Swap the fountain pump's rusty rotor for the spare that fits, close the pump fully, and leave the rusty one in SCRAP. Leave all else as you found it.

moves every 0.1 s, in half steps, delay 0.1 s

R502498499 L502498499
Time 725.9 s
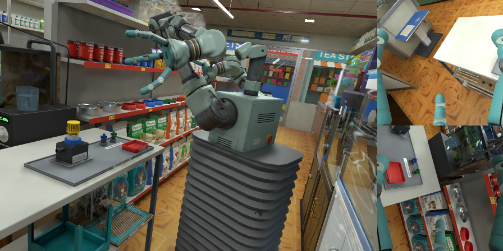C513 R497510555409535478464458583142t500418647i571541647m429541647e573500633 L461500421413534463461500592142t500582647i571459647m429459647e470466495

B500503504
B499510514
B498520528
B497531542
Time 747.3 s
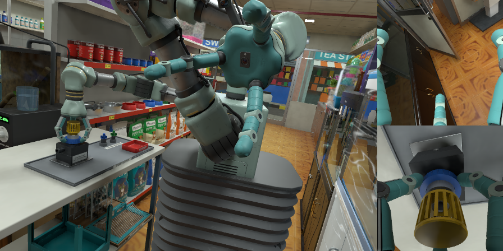C513 R397579479500600500546500411054t500465646i530518646m470517646e454525522 L503500318449534421416500554142t500582647i571459647m429459647e469466384

R501498502500400500500t500533484i461477475m540478474
R501498502500380500500m540479475
R503498503500368500500t500532485e501494496
R503498503499362502500i463475476
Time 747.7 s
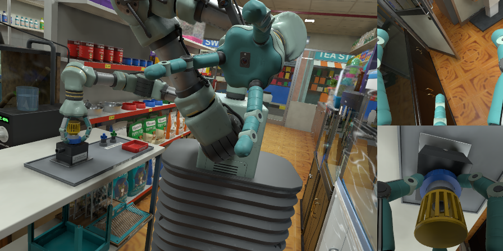C513 R397579479500600500586500449050t500468645i528518645m471516645e454523521 L503500318449534421416500554142t500582647i571459647m429459647e469466384

R503498503500360500500
R503496503500360500500
R503496503500360500500
R503496503499360502500
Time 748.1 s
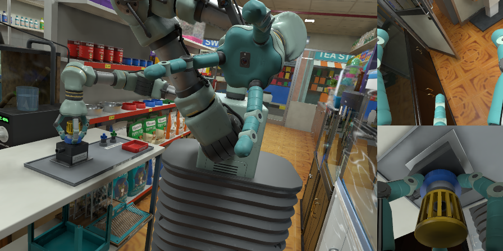C513 R397579479500600500599500516050t500468645i528518645m471516645e454522521 L503500318449534421416500554142t500582647i571459647m429459647e469466384

R503496503499360502500
R503496503499362502500
R503496503500362500500
R503496505500360500500
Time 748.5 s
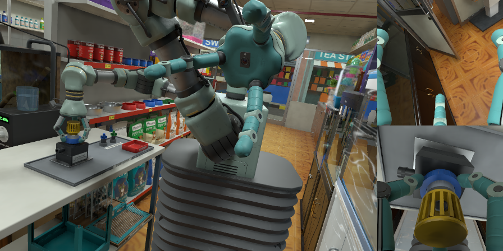C513 R397579479500600500550500587050t500467645i528518645m471516645e454519521 L503500318449534421416500554142t500582647i571459647m429459647e469466384

R501496504500360500500
R501496504500360500500
R501494502500360500500m540480475
R501494502499364502500
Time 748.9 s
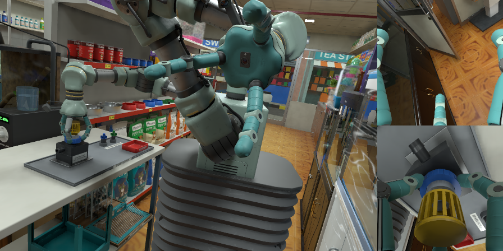C513 R397579479500600500482500598050t500467645i529518645m471516645e455518520 L504500318449534421416500554142t500582647i571459647m429459647e469466384

R501494502499378502500e499500498
R501494502499400502500
R501494502500436500500
R501494502500466500500
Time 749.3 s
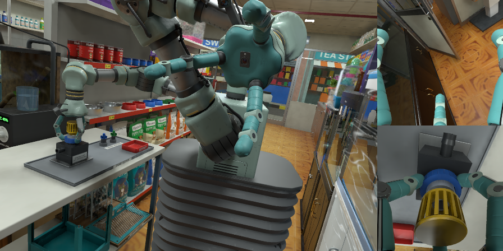C513 R397578479500600500419500558050t500467645i529517646m472516645e455517520 L503500318449534421416500554142t500582647i571459647m429459647e469466384

hold
R501496502500498500500
Ri462475475
hold
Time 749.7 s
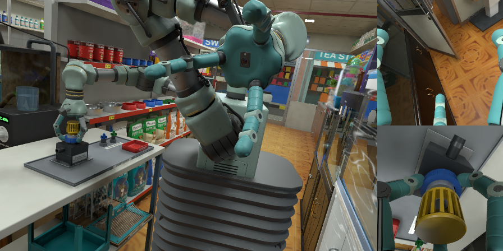C513 R397578479500600500413500550050t500467645i529517646m472517645e455516520 L503500318449534421416500554142t500582647i571459647m429459647e469466384

Rt500517494i479486491m522489491
R504500501t500501500i499500500m500500501
Rt500499500i501501500m499500500
R502502501t500498500i502501500m498501500
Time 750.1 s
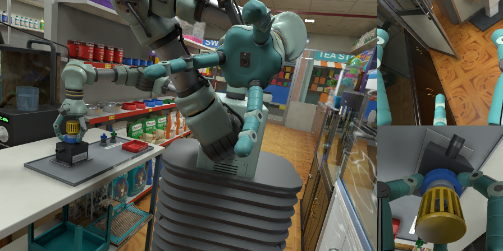C513 R397578479500600500414500551052t500466646i530517646m472517646e455516520 L503500318449534421416500554142t500582647i571459647m429459647e469466384

R501488502500506500500t500498500i502501500m498501500
R502464501500516500500m499501500
R504442501500524500500
R504434501499528502500m499501500
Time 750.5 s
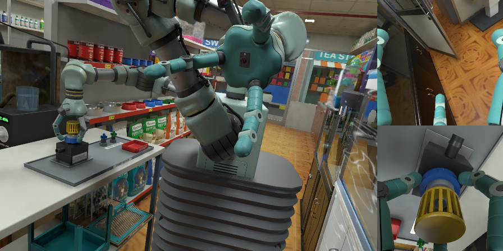C513 R397576479500600500416500555058t500463646i533519646m469519646e455514519 L503500318449534421416500554142t500582647i571459647m429459647e469466384

R504444501500524500500t500499500m498501500
R504466501i501501500m498501500
Rt500498500m498500500
Rm498500500
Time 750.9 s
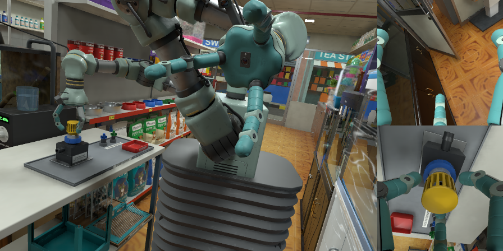C513 R397568479500600500424500564060t500462646i533519646m467520646e456510518 L504500318449534421416500554142t500582647i571459647m429459647e469466384

hold
hold
Rt500500501
hold
hold
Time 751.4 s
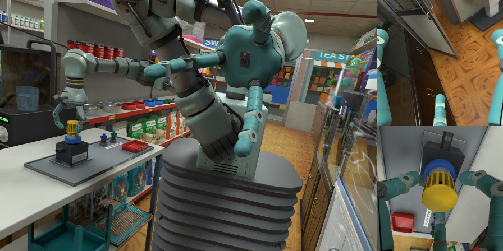C513 R397568479500600500424500565062t500461647i533520646m466520646e456510518 L503500318449534421416500554142t500582647i571459647m429459647e469466384

R505498504
hold
hold
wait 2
R501496502t500509500i494496501m507496501
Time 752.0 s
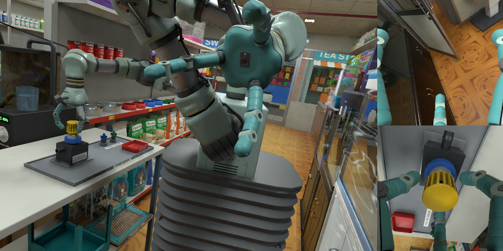C513 R397568479500600500424500565062t500461647i533520646m466520646e456510518 L503500318449534421416500554142t500582647i571459647m429459647e469466384

Rt500512500i491494501m510494501
R504494501t500512500i490494500m510494500
R504494501t500505498i495497498m506497498
R504490501t500515494i482489492m518490492
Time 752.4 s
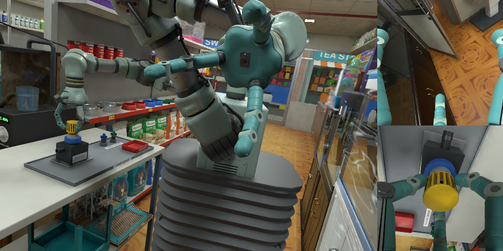C513 R397567479500600500424500565043t500471647i526515647m474515647e456510518 L503500318449534421416500554142t500582647i571459647m429459647e469466384

R503488503t500526487i468481481m531482481
Rt500532482i461477472m538478473
R504492501t500532482
R504492501m536479474
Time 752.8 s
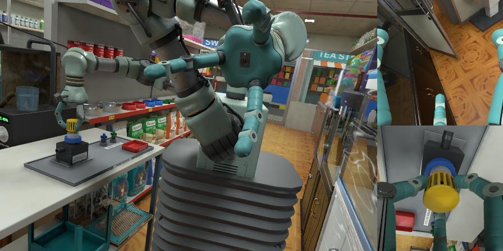C513 R397566479500600500424500565038t500474646i524515646m477513646e456510518 L503500318449534421416500554142t500582647i571459647m429459647e469466384

Rt500531483
Ri463476473
R503494503
R503494503
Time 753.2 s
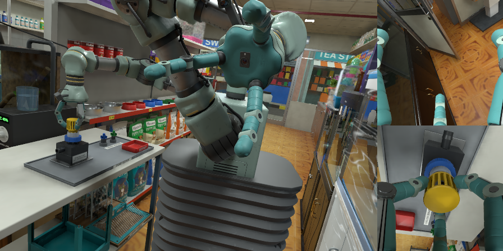C513 R397566479500600500424500565038t500474645i524515646m477513646e457509518 L503500318449534421416500554142t500582647i571459647m429459647e469466384

R503492503
R504492501
R504486501
R504470501
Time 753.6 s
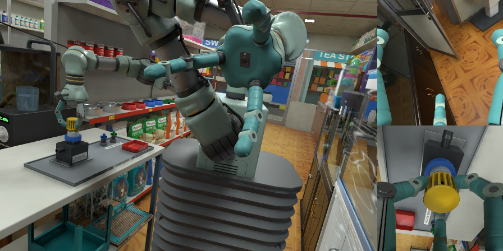C513 R397565479500600500424500565038t500474645i524515646m477514646e457509517 L503500318449534421416500554142t500582647i571459647m429459647e469466384

R506452506
R520436523
R539436545
R560452572
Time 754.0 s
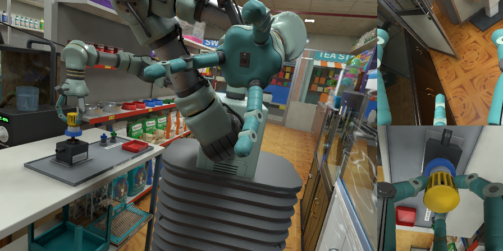C513 R398557481500600500424500565038t500474645i524515646m477514646e459503520 L503500318449534421416500554142t500582647i571459647m429459647e469466384

R573476589
R581502598
R579520597
R569548584
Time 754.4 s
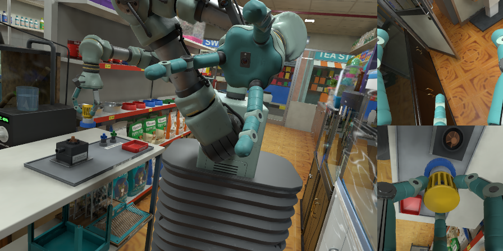C513 R408553493500600500424500565038t500474645i524515646m477514646e465500535 L504500318449534421416500554142t500582647i571459647m429459647e469466384

R556574565e526552592
R536596540i463475472
R519604520
R508590509
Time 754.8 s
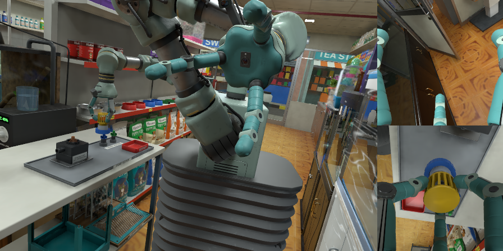C513 R418564505500600500424500565038t500474645i525515646m477514646e470506552 L504500318449534421416500554142t500582647i571459647m429459647e469466384

R503570503
R504538501
R504516499
hold
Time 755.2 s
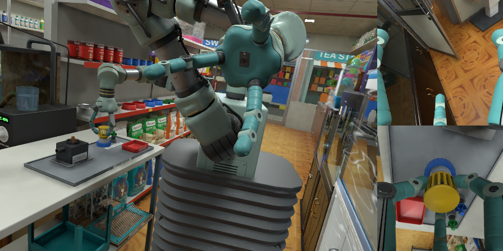C513 R419578506500600500424500565038t500474645i525515646m477514645e469514555 L503500318449534421416500554142t500582647i571459647m429459647e469466384

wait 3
R502498501
R500498500
hold
hold
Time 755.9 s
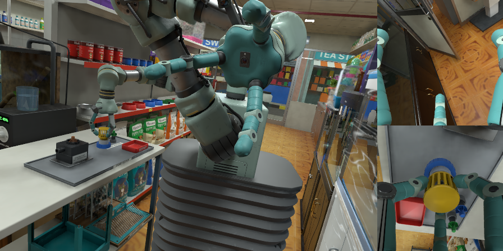C513 R418578506500600500424500565038t500474645i525515646m477514645e469514555 L503500318449534421416500554142t500582647i571459647m429459647e469466384

hold
R502512501
R502528501
R502540501
R502542501
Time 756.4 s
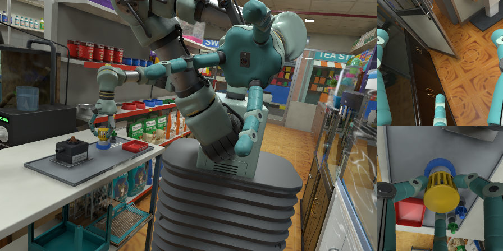C513 R418580506500600500424500565038t500474645i525515646m477514645e469515555 L504500318449534421416500554142t500582647i571459647m429459647e469466384

R502534499
R504526499
hold
R502504501
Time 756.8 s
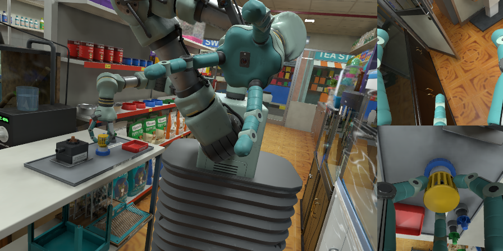C513 R418587506500600500424500565038t500474645i525515646m477514645e468519555 L503500318449534421416500554142t500582647i571459647m429459647e469466384

hold
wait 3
Rt500516493i479485489m520488490
R502496501t500501500i499500500m501500500
R502494501t500499500i501501500m499501500
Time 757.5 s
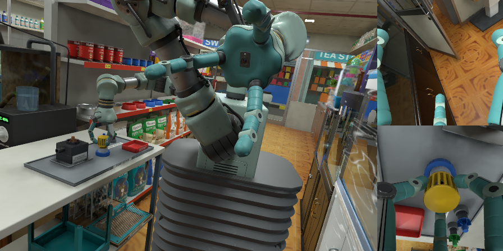C513 R418587506500600500424500565038t500474645i525515646m477514646e468520555 L503500318449534421416500554142t500582647i571459647m429459647e469466384

R502490501t500498500i502501500m498501500
R502474501t500497500i502501500m498501500
R502450501t500492500i506503500m493504500
R499420496t500491500i507504500m492504500
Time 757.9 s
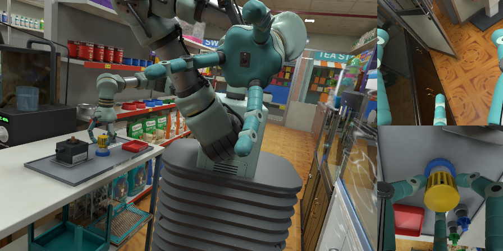C513 R418585506500600500424500565046t500469646i528516646m474516646e468518555 L503500318449534421416500554142t500582647i571459647m429459647e469466384

R495400488i505503500
R479402466
R459418444
R440448421t500499501
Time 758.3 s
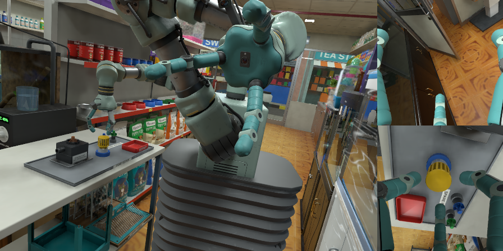C513 R417572504500600500424500565061t500462646i534520646m467519646e468511552 L504500318449534421416500554142t500582647i571459647m429459647e469466384

R429472410m499500501
R426488406
R431494410499500502500
R445494425
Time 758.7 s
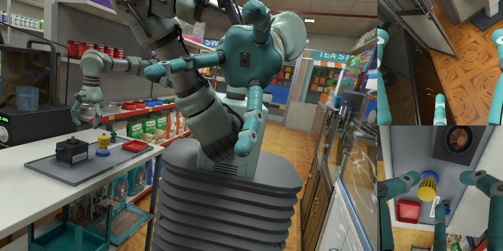C513 R404566488501600500424500565063t500461647i534520646m466520647e459508528 L503500318449534421416500554142t500582647i571459647m429459647e469466384

R461496444
R478496470
hold
hold
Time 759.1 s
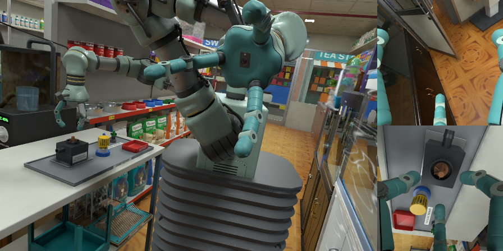C513 R397565479500600500424500565063t500461647i534520646m466519647e457509518 L503500318449534421416500554142t500582647i571459647m429459647e469466384

hold
R504498501
hold
R504504501t500509500i493496500m508496500
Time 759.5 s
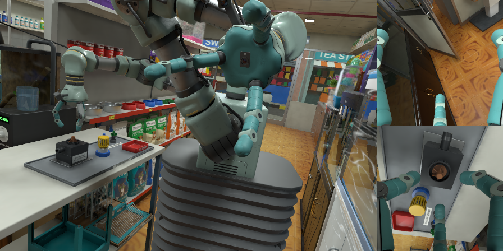C513 R397565479500600500424500565063t500461647i534520646m466519647e457509517 L503500318449534421416500554142t500582647i571459647m429459647e469466384

R504514501t500513500i490494500m511494500
R504530501t500513500i490494500m511494500
R504546501t500513500i490494500m512493500
R504552501t500513500i490494500m512493500
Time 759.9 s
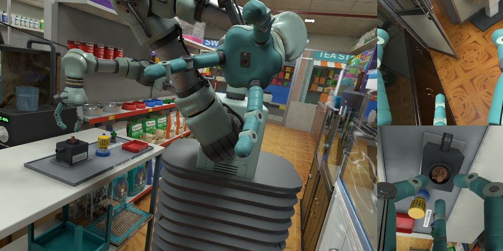C513 R397570479500600500424500565034t500476647i523513647m478513647e456512518 L503500318449534421416500554142t500582647i571459647m429459647e469466384

R504548501t500513499i490494500m512493499
R504534501t500506500i490494500m506497499
R504518501t500504500i495497500m505497500
Rt500501500m501499500
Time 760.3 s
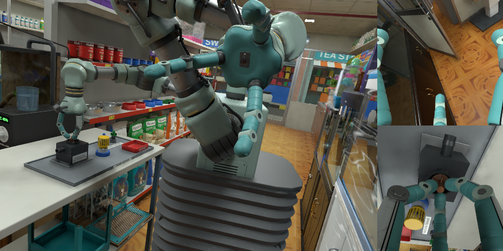C513 R397576479500600500424500565012t500487647i513508647m488507647e455515519 L503500318449534421416500554142t500582647i571459647m429459647e469466384

Rt500511494i488493492m514492492
Rt500519489i478487484m523487483
Rt500515492i482490488m520489487
R502494501t500511494i486492492m515491491
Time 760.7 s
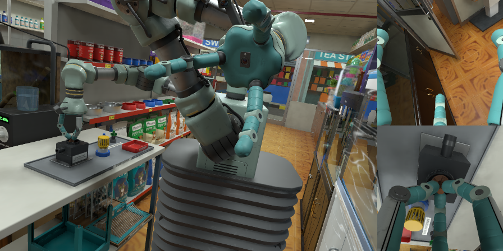C513 R397577479500600500424500565006t500490646i510506645m490506646e455516519 L503500318449534421416500554142t500582647i571459647m429459647e469466384

R502476501
R502452501
R503426503i487493492
R508414507
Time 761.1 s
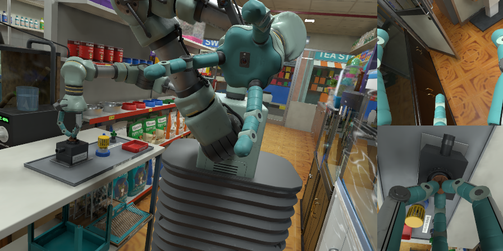C513 R397573478500600500424500565006t500490646i510506646m490506646e455514519 L503500318449534421416500554142t500582647i571459647m429459647e469466384

R528418532
R551434559t500513493i484491490m518490489
R574462587t500514492i483490488m519489487
R586484603t500515492i482490488m520489486e547486635
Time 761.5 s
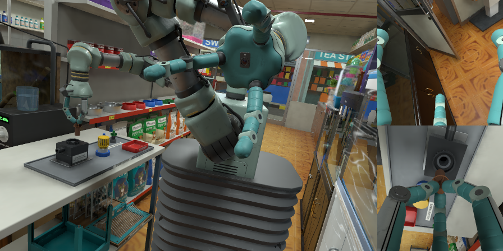C513 R403560486499600500424499565006t500490646i510506645m490506646e461504528 L503500318449534421416500554142t500582647i571459647m429459647e469466384

R592500610
R592504610
R593506608
R593506606t500514492i483491489m519489487
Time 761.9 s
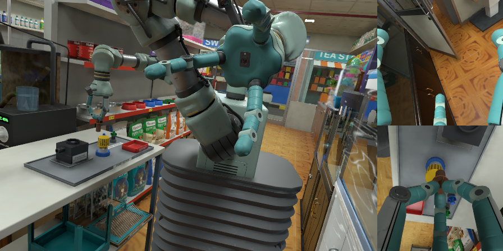C513 R418561504499600500424500565006t500490646i510506645m490506646e471504551 L503500318449534421416500554142t500582647i571459647m429459647e469466384

R593506608
R593506608
R593508608
R589514605
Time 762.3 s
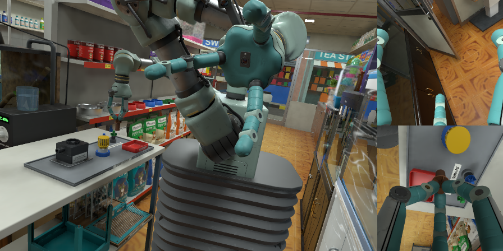C513 R431562519499600500424499565006t500490646i510506645m490506646e481504565 L504500318449534421416500554142t500582647i571459647m429459647e469466384

R580536593t500513493i484491490m518490488
R567560577
R544570549t500509495i490494494m513493492
R524564524
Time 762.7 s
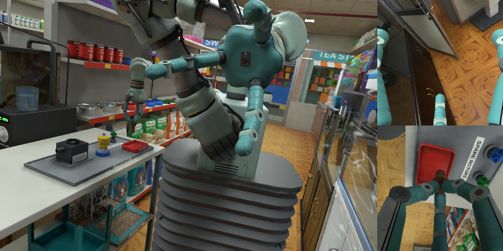C513 R444569535499600500424500565006t500490646i510506645m490506646e496509579 L504500318449534421416500554142t500582647i571459647m429459647e469466384

R508542507
Ri488494493m513492492
hold
R502498499
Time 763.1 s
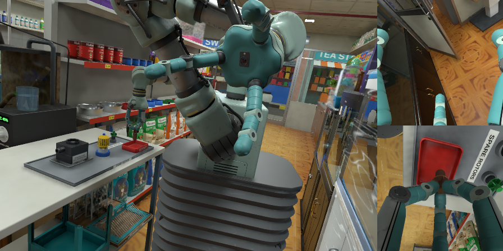C513 R445576537500600500424500565006t500490646i510506645m490506646e499514583 L503500318449534421416500554142t500582647i571459647m429459647e469466384

hold
hold
R500516500
R501534498
R502548499
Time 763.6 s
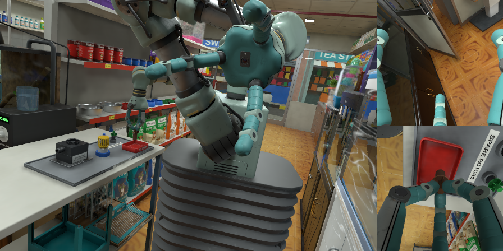C513 R445577537500600500424500565006t500490646i510506645m490506646e498515583 L504500318449534421416500554142t500582647i571459647m429459647e469466384

R502548499
R502538499
R502526499
R502514499
